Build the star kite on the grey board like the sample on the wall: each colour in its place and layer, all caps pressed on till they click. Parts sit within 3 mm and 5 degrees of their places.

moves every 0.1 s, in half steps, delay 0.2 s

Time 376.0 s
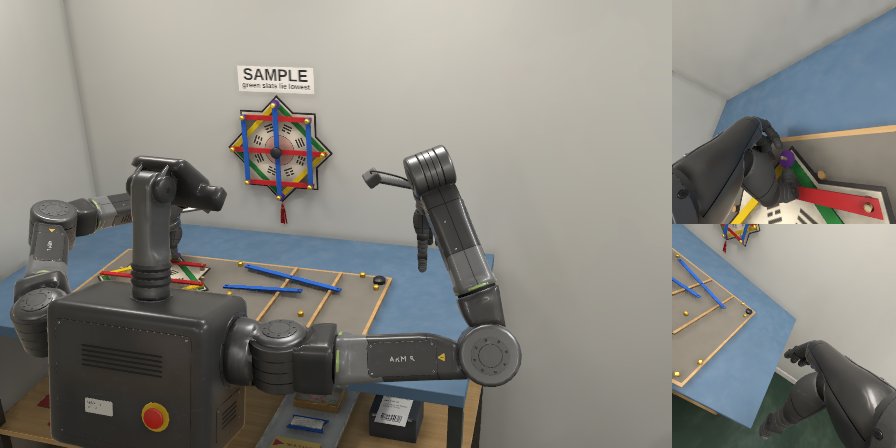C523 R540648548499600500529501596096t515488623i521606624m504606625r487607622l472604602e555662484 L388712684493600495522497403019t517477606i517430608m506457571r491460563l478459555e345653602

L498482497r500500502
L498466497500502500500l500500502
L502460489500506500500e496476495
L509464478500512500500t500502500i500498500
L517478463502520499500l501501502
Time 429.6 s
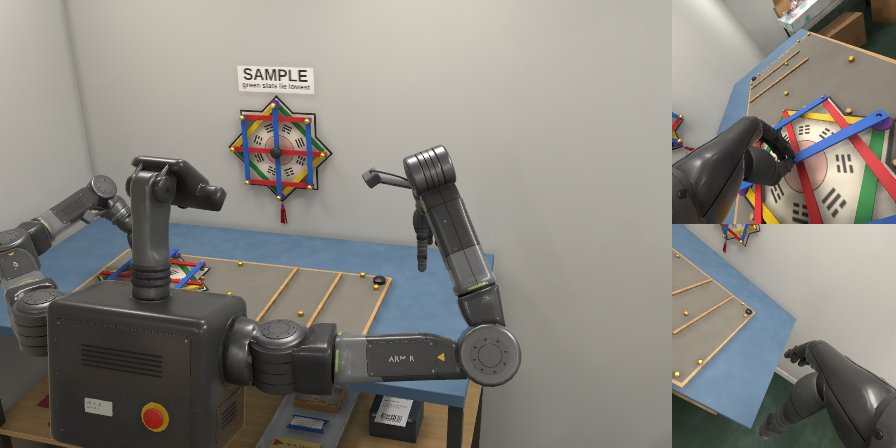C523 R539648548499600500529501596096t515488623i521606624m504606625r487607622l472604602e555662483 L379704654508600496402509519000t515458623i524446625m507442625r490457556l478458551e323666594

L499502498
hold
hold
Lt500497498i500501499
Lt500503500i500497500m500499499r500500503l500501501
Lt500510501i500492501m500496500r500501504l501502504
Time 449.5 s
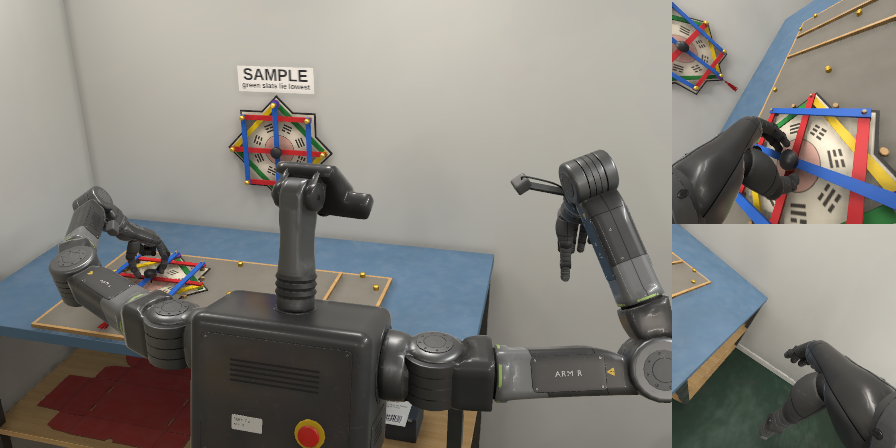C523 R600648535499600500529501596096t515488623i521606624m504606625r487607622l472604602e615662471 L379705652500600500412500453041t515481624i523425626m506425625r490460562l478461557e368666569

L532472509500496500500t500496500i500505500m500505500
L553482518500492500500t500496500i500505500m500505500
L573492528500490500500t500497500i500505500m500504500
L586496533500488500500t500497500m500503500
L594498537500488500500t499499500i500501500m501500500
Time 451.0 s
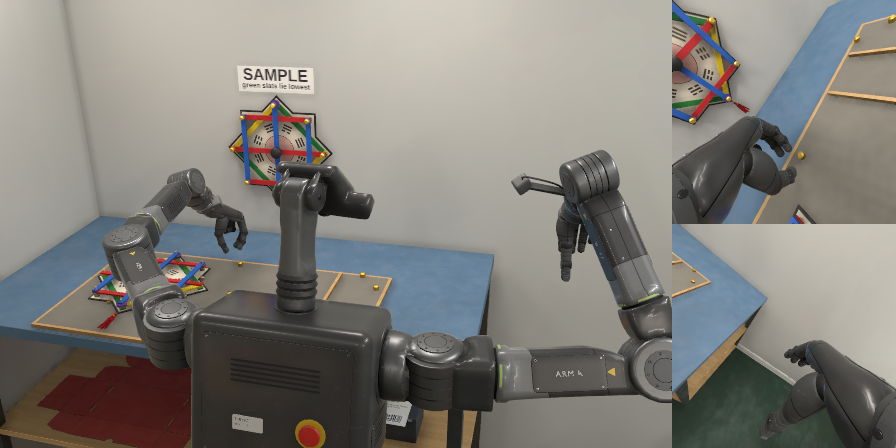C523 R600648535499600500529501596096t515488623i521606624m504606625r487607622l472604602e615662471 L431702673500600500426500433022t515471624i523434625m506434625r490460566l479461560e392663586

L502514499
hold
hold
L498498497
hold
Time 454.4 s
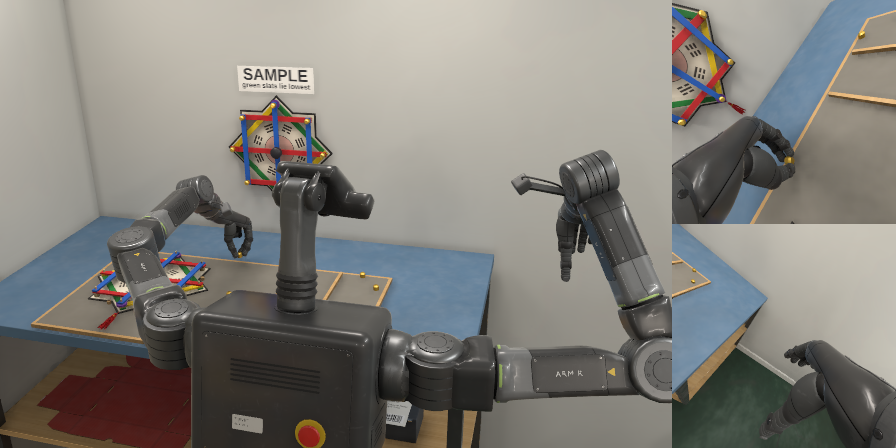C523 R600648535499600500529501596096t515488623i521606624m504606625r487607622l472604602e615662471 L433705674500600500427500432007t515466625i524443625m507443625r490459561l479460556e392663586

L480472493
L460478490
L441488484
L426496480
L417500479
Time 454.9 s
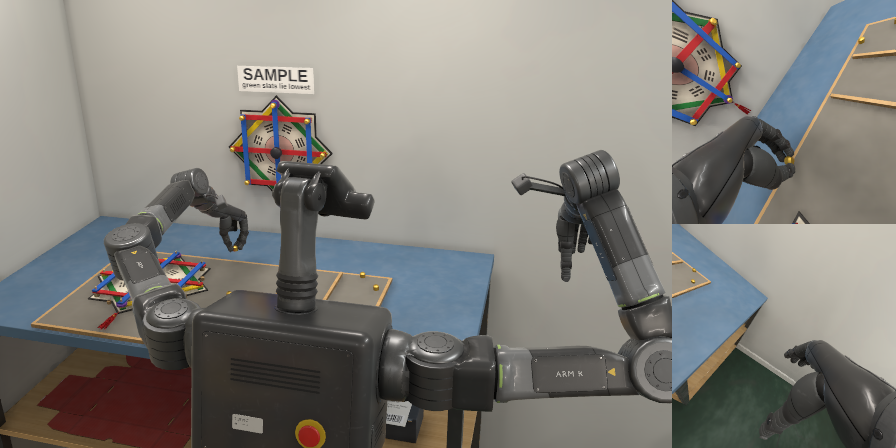C523 R600648535499600500529501596096t515488623i521606624m504606625r487607622l472604602e615662471 L428699673500600500427500432007t515466625i524443625m507443625r490459561l479460556e388661584

L426502480
L439506485
L460510490
L478514494
L492514496
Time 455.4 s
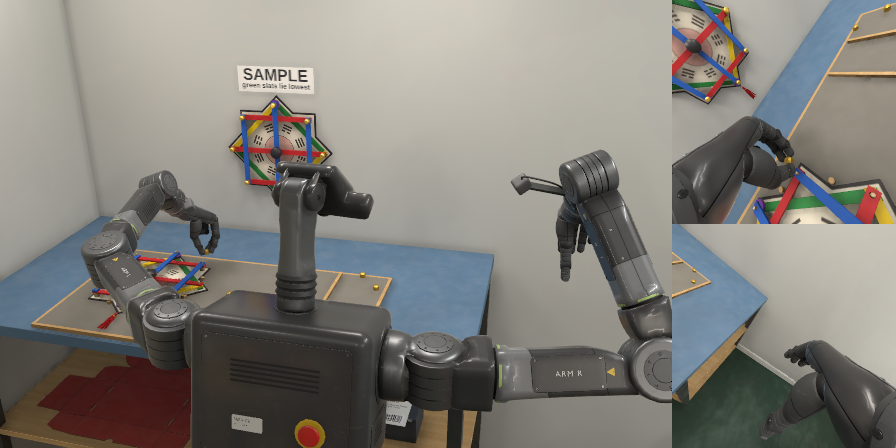C523 R600648535499600500529501596096t515488623i521606624m504606625r487607622l472604602e615662471 L412700669500600500427500432007t515466625i524443625m507443625r490459561l479460556e380663579

Le500496500
hold
Lt502495499r500500499l500500499
hold
hold
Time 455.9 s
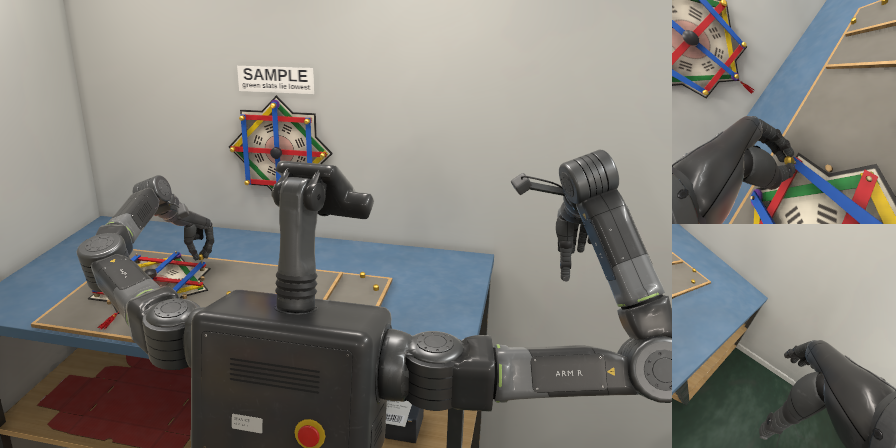C523 R600648535499600500529501596096t515488623i521606624m504606625r487607622l472604602e615662471 L409702668500600500427500432007t515466625i524443625m507443625r490459561l479460555e379663578

hold
hold
hold
hold
Lt500495498
L500500497
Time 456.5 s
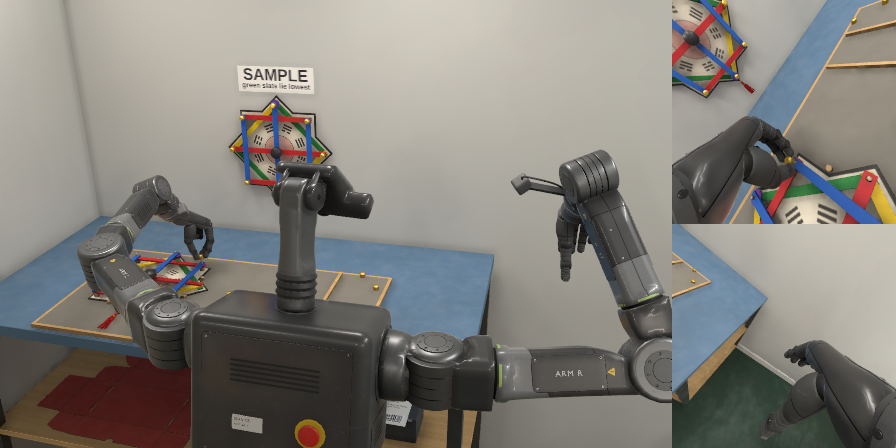C523 R600648535499600500529501596096t515488623i521606624m504606625r487607622l472604602e615662471 L409702668500600500427500432007t516466625i524443625m507444625r490459560l479460555e379663578

L499502496
L498504497m500503499r500499499
L498506497
L499506498t500494499
L499506498l500500499
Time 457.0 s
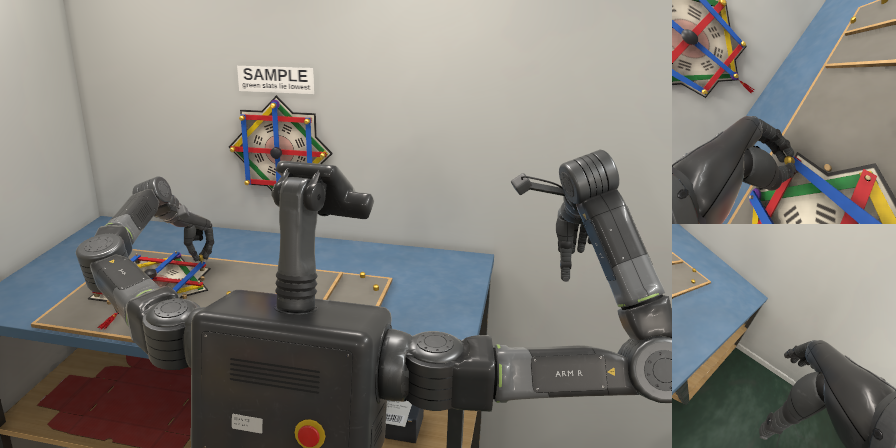C523 R600648535499600500529501596096t515488623i521606624m504606625r487607622l472604602e615662471 L409703668500600500427500432007t516466624i524443625m507444625r490459560l479460555e378664578

L499506498
hold
L499500498
hold
hold
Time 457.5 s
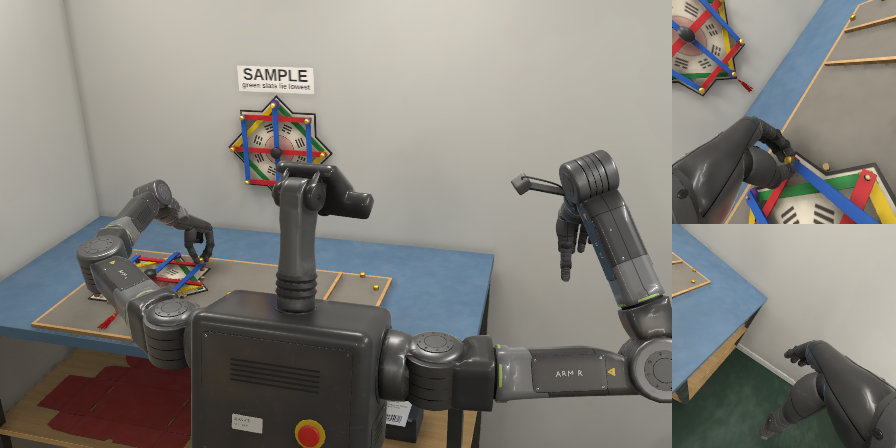C523 R600648535499600500529501596096t515488623i521606624m504606625r487607622l472604602e615662471 L409705668500600500427500432007t516465625i524443625m507444625r490458560l478460554e378664578

Lt500497499i500502500m500502499
Lt500499500i500501500m500501500
Lt500501500i500499500m500499500
Lt500502500i500498500m500498500
Lt500502500i500497500m500497500
Lt500503500i500497500m500497500
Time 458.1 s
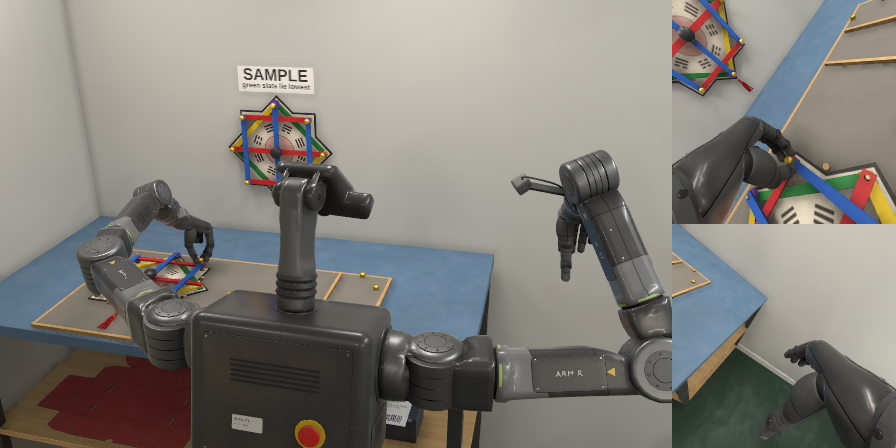C523 R600648535499600500529501596096t515488623i521606624m504606625r487607622l472604602e615662471 L409705668500600500427500432008t516466625i524443626m507443626r490458560l478460554e378664578

Lt500504500i500495500m500494500r500500502l500500502
Lt500502500r500502503l500501504
Lr500502504
Ll501501503
L500496497r500500502
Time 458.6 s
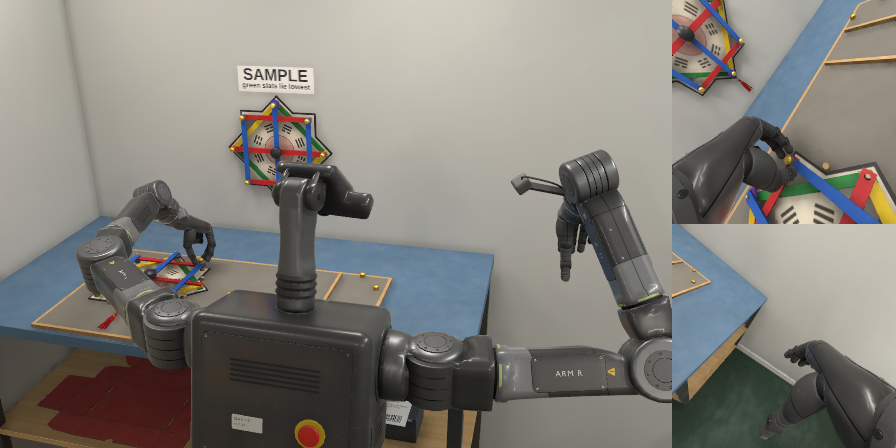C523 R600648535499600500529501596096t515488623i521606624m504606625r487607622l472604602e615662471 L409705668500600500427500432018t515470625i524437626m507437625r490459561l478460556e378665578

L500492497r500500502l500500502
L502490499t500493500i499506500m500506500r500500502l500500501
Ll500500501
Lt500494500i500506500m499506500
Lt500499500i500506500m499506500
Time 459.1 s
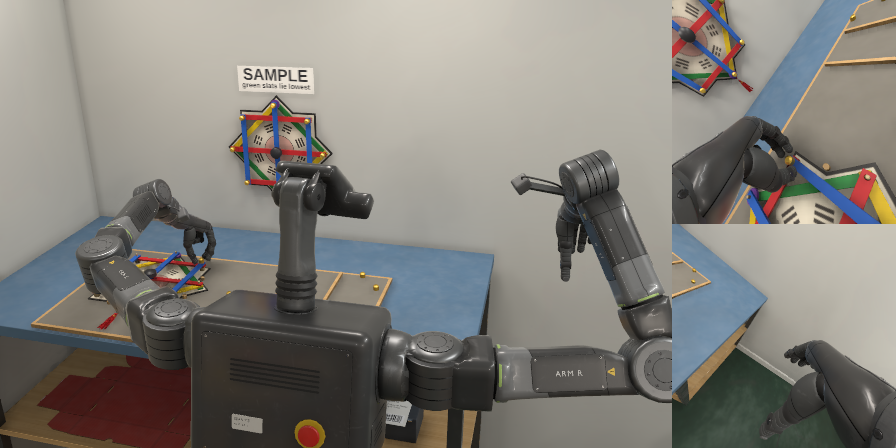C523 R600648535499600500529501596096t515488623i521606624m504606625r487607622l472604602e615662471 L409704668500600500427500432017t515469625i524437626m507437626r490460565l479461559e378664578

Lt500499499i500503500m500506500
Li500501499m500506499
L499500498t500493498i499504499m500501499
L499504498t501485496i499507498m500503498r500499498l500500498
L500508497t501482495i498509498m500504497r500500497l501500497
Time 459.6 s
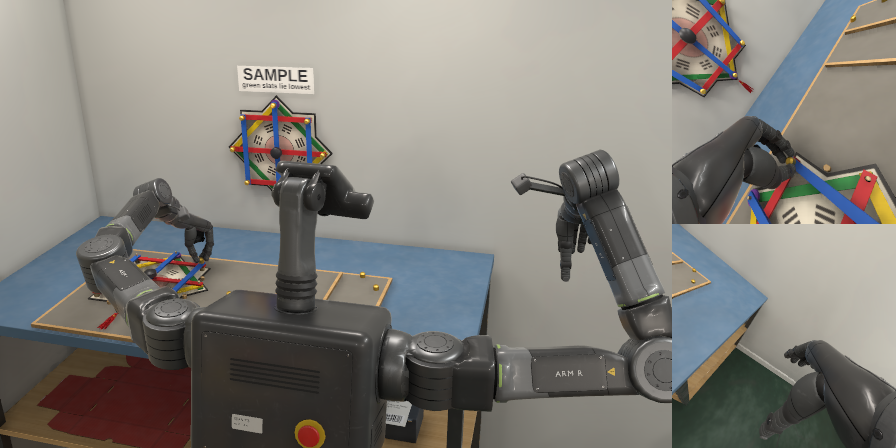C523 R600648535499600500529501596096t515488623i521606624m504606625r487607622l472604602e615662471 L409704668500600500427500432007t515467625i524443626m506446626r490460566l479461560e378664578

L500510497i498509497m499506497
L499514498t502482494i498510496m499507496r500500497l501499497
L499516498t503480493m499508496r500500497
L499518498t504479492i497510496l500500498
Lr500500497l500500498
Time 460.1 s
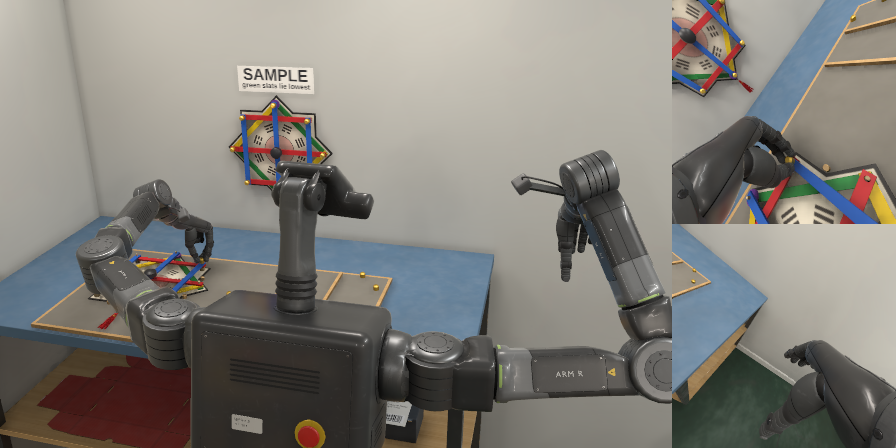C523 R600648535499600500529501596096t515488623i521606624m504606625r487607622l472604602e615662471 L409705668500600501427501432004t514464625i525445626m506446625r491460562l479460556e378665578

Ll500500498
hold
Lr499499498l500499498
Lt504481493i498510496m500506497
L499508498t504482494m500506498
L499502498t503486495i499507497m500504498r500499499
L499500498t501495498i499503499m500502499r500499500
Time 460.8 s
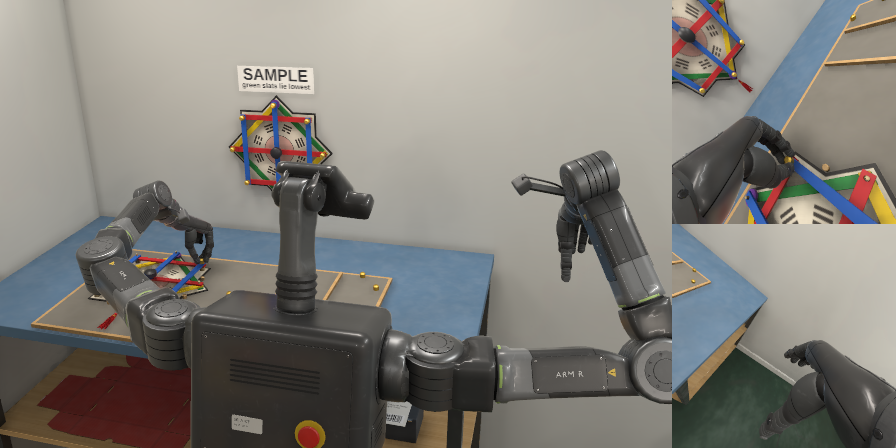C523 R600648535499600500529501596096t515488623i521606624m504606625r487607622l472604602e615662471 L409705668500600501427501432004t514464625i524445626m505446624r490459557l479459552e378665578

Lt500501500i499500500m500500499r500500501
Lt500501500i499499500m500499500r500501501
L499502498t500501500i500498500m500498500
Lt500501500i500497500m500497500
Lt500504500i500494500m500494500r500500501l500501501
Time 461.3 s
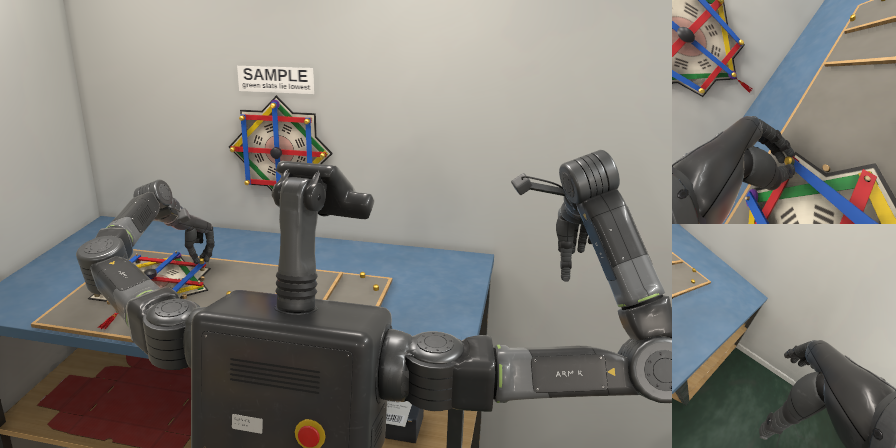C523 R600648535499600500529501596096t515488623i521606624m504606625r487607622l472604602e615662471 L409705668500600500427500432008t514467625i524443626m505444625r490460558l479459552e378665578

Lt501508500i500490500m500491501r500500503l500500503
Lt501505500i500493500r500501504l500501503
Li500497500m501496501
Lr500500502l501501505
Lr500500502
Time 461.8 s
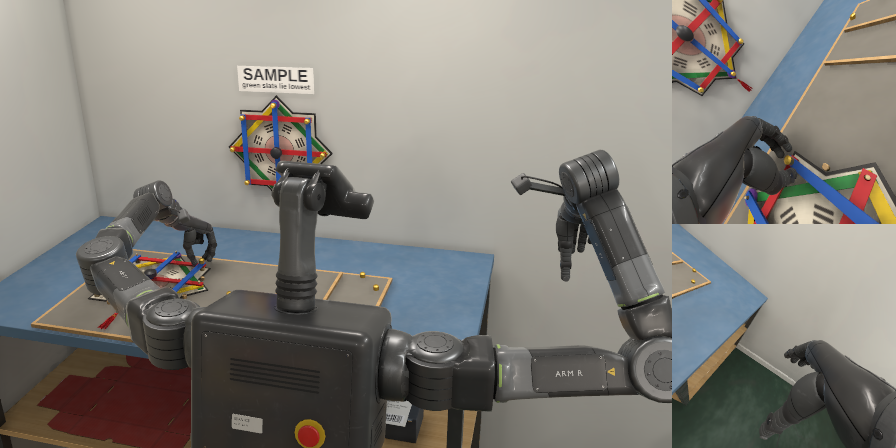C523 R600648535499600500529501596096t515488623i521606624m504606625r487607622l472604602e615662471 L409706668500600500427500432024t515473625i524433626m506435625r490461561l478460555e378665578

Lr500500502
Lr500500502
Lt500496500i500504500m500503500r500499503
Lt500494500i500507500m500506500
Lt500494500
Lt500494500i500507500m500506500
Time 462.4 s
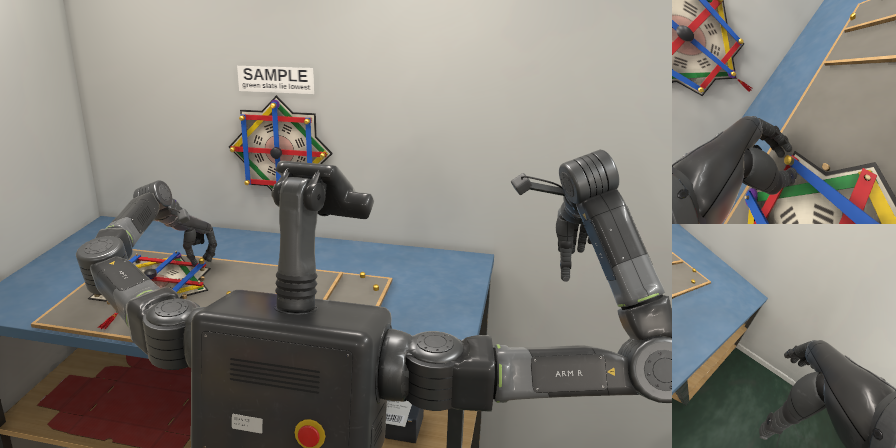C523 R600648535499600500529501596096t515488623i521606624m504606625r487607622l472604602e615662471 L409706668500600500427500432022t515472625i524435626m506435626r490460565l479461559e378665578

Lt500495500i500507500m500506500
Lt500494499i500507499m500506499
Lt500500499i500502499m500504499
Lt501493498i499505498m500502498r500500499
Lt501489497i498506498m499504498r500500497l500500498
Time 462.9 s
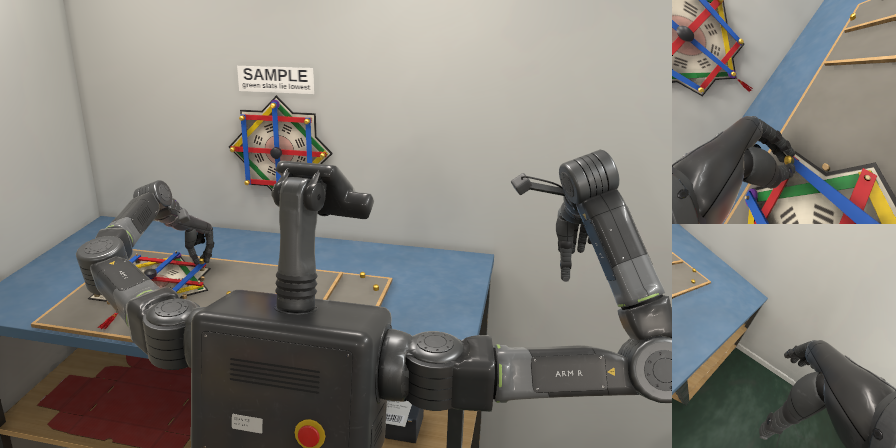C523 R600648535499600500529501596096t515488623i521606624m504606625r487607622l472604602e615662471 L409705668500600500427500432007t515466625i524444626m507444626r490460566l479461559e378665578

L499494498t502485495i498508497m499505497
L499490498t502486496r500500497l501500497
Lr500500497
L500494497r500500497l501499498
L500496497m500504498r500500497l500500498
hold
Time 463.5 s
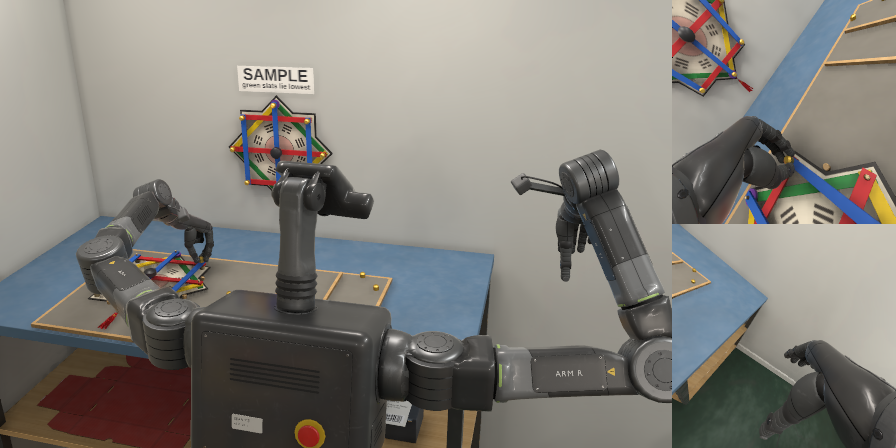C523 R600648535499600500529501596096t515488623i521606624m504606625r487607622l472604602e615662471 L409705668500600500427500432005t514464625i524444626m506445625r490460562l479461556e378665578

Lr500500497l500500498
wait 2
Lr499499498l500499498
hold
L502496499
Lr500498499l500499499
hold
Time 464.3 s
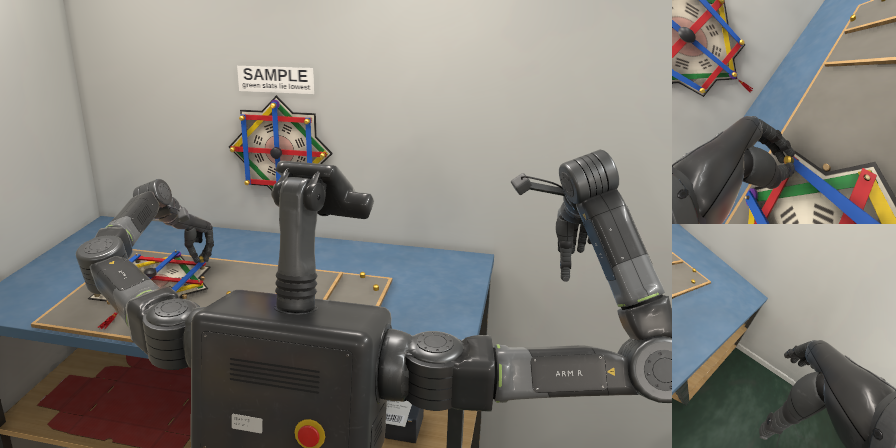C523 R600648535499600500529501596096t515488623i521606624m504606625r487607622l472604602e615662471 L409705668500600500427500432005t514465625i524444626m506445625r490459557l478459551e378665578

L500496497
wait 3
L499502498
L499506498t502490497i499506498m500503499
Lt501497499i500502499m500501499
Lt500501500i500499500m500499500
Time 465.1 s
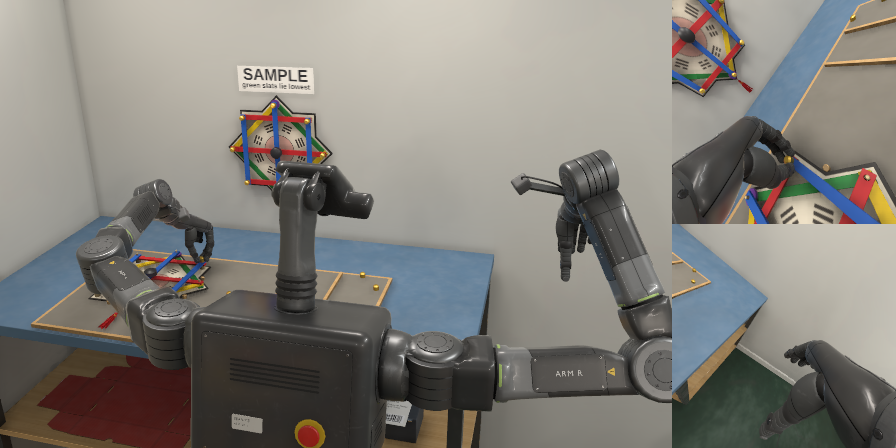C523 R600648535499600500529501596096t515488623i521606624m504606625r487607622l472604602e615662471 L409705668500600500427500432005t514464625i524444626m506445625r490457556l478458551e378665578

Lt500501500m500499500
Lt500502500i499498500m500498500
Lt500502500i499498500m500498500
Lt500505500i500493500m500494500r500501501l500501501
Li500493499m500493500r500503503
Lr500502506l501502505
Lt501501500i500498500r500501504l501501504
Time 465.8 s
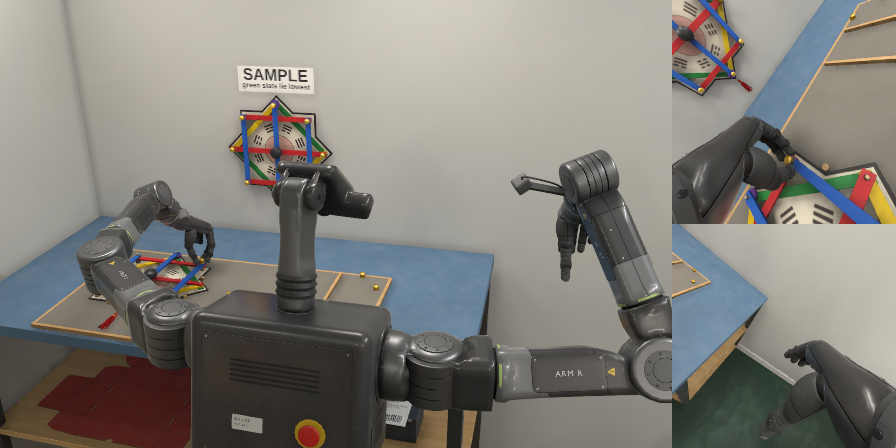C523 R600648535499600500529501596096t515488623i521606624m504606625r487607622l472604602e615662471 L409706668500600500427500432016t514469625i524438626m506439625r490458557l478459551e378665578

L500496497r500500503l501502504
L500482497i500501500r500500502l500500504
L502468493t500501500i499500500m500499500r500500502l500500504
L511466482500506500500r500500502
L520472466500514500500i500499500r500500502
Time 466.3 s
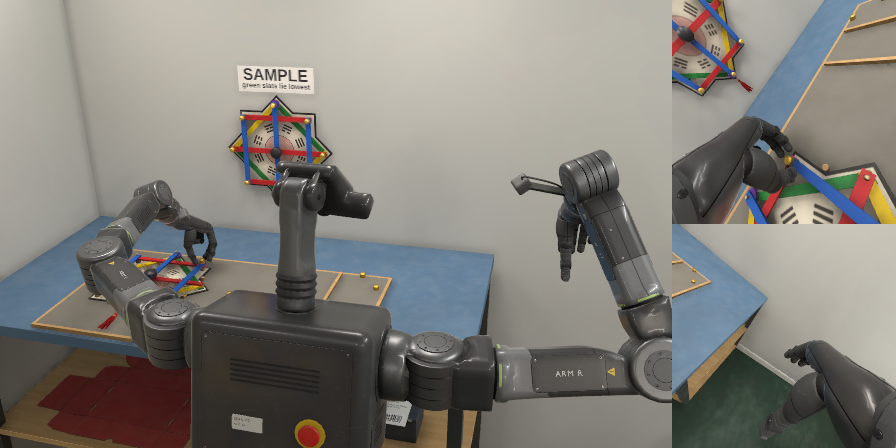C523 R600648535499600500529501596096t515488623i521606624m504606625r487607622l472604602e615662471 L409705668500600500427500432021t515471625i524435626m506435625r490460562l479461557e378665578

L533484444500524500500r500500502
L546492424500532500500r500500502e465498473
L555498413500536500500
L557498409499538498500
L559498407499540498500
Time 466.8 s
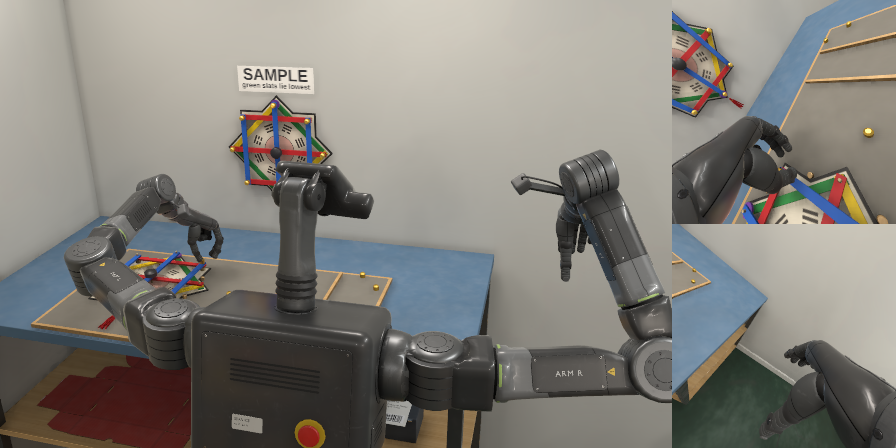C523 R600648535499600500529501596096t515488623i521606624m504606625r487607622l472604602e615662471 L417699655500600500416500446023t515472625i524434625m506434625r490460566l479461560e371663571

L553502414499538498500
L544512428499530498500
L531524448497522500500
L518530470
L508526487500506500500
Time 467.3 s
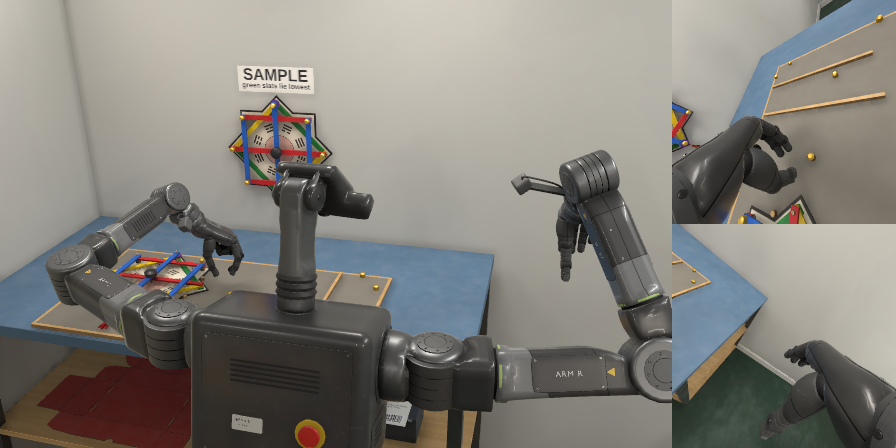C523 R600648535499600500529501596096t515488623i521606624m504606625r487607622l472604602e615662471 L429700636500600501404500472023t515472625i524434625m506434625r490460566l479461560e366665567

L502516496
hold
hold
hold
L499506496
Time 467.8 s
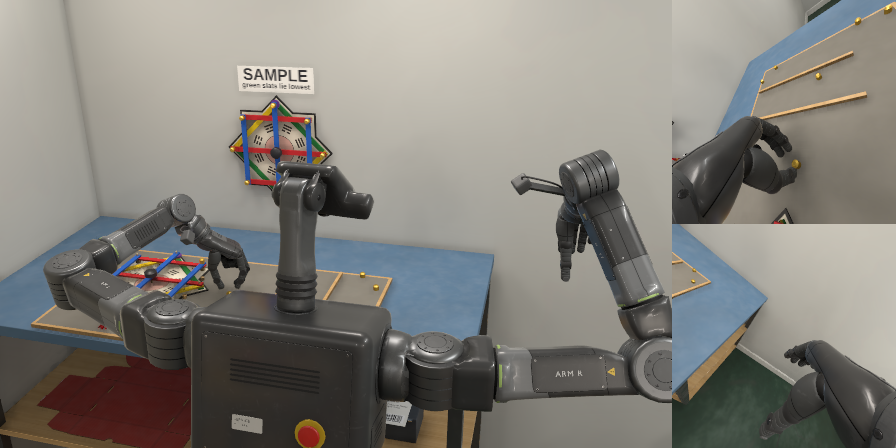C523 R600648535499600500529501596096t515488623i521606624m504606625r487607622l472604602e615662471 L432706633500600500403500478023t515472625i524434625m506434625r490460566l479461560e366667566

L499516496
L498522497
L499522498
L499516498e499498498
L499510498
L499502498
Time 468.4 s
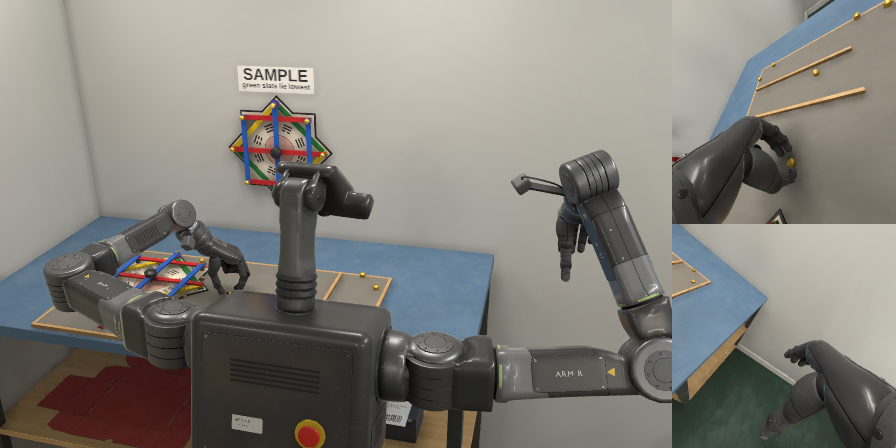C523 R600648535499600500529501596096t515488623i521606624m504606625r487607622l472604602e615662471 L432710632500600500403500478023t515472625i524434625m506434625r490460566l479461560e365668566

hold
hold
Lt500494500i500505500m500505500
hold
Lt500494500i500506500m500505500
Lt500492499i500506500m500505500
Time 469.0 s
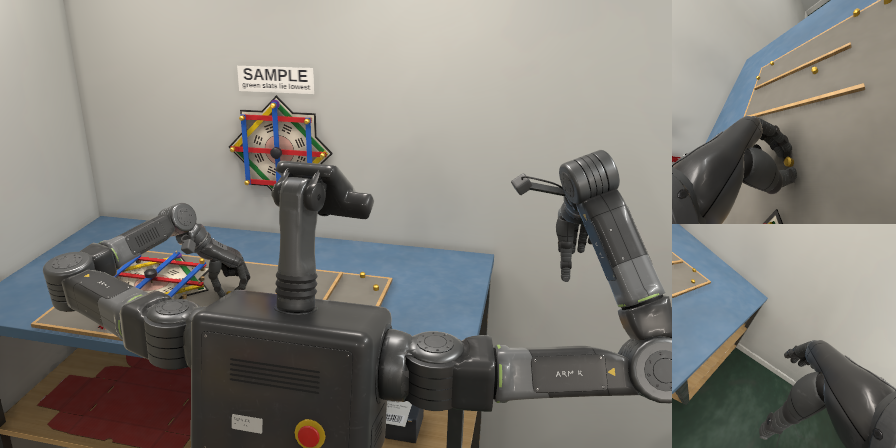C523 R600648535499600500529501596096t515488623i521606624m504606625r487607622l472604602e615662471 L431711632500600500403500478021t515472625i524435626m506435625r490460566l479461560e365667566

Lt500492499i500506500m500505500
Lt500492499i500506500m500505500
Lt500498500i500506500m500503500
Lt501494498i499502499m500502499r500500499
Lt501492497i499502498m500502498r500500497l500500497
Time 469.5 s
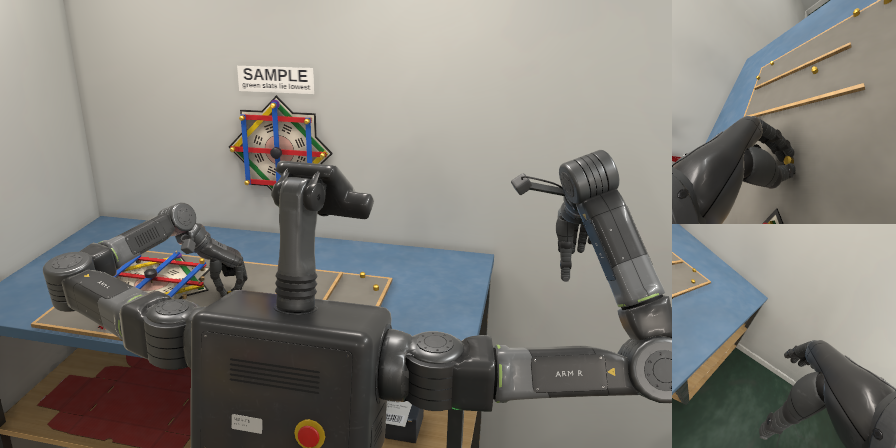C523 R600648535499600500529501596096t515488623i521606624m504606625r487607622l472604602e615662471 L431711632500600500403500477007t515466625i524444626m506443626r490460566l479461560e365667566

hold
Lt501490498i499504499m500504499r500500497l501500497
Li499505499r500500497l501499498
L500490497
L500476497r500499498l500499498
